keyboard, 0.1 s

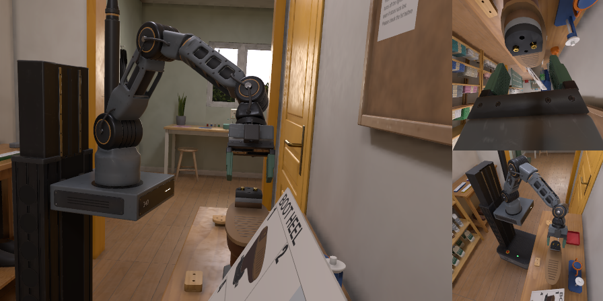R 57 154 749, -1 86 -51, 100 -1 -3, 72. Base. Camera 390, 1 14 99, 100 -5 0

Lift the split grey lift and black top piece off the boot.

> f8 s1 e1
